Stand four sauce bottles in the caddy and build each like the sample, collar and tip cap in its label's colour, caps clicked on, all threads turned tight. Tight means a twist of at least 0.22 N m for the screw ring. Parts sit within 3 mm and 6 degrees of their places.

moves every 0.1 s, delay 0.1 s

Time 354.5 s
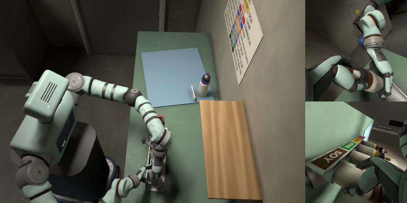C557 R505806337584553491511500599050t513508605i517570605m503570605e416784265 L506786336500600500514500599035t519486604i519437606m505438605e478758421

R499498501500500500500 L499498502500499500500
Lt492463485
hold
Lt492463485
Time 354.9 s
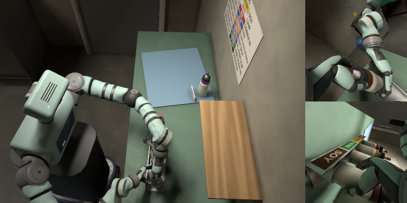C557 R505806337584553490512501599050t513508605i517570605m503570605e416784265 L506786336500600500514500599035t518485604i519437605m505438605e478758421

hold
L498498501
L497498501499507499500
L497498501499512499500
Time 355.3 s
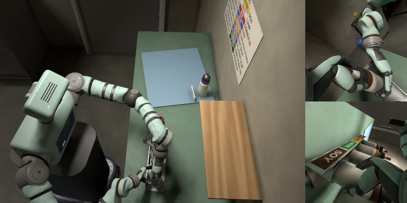C557 R505806337584553490512500599050t513508605i517570605m503570605e416784265 L506786336500600500517500599035t514485604i519436605m505438605e478758421

L498498501500509500500t496464486
hold
hold
L498498502
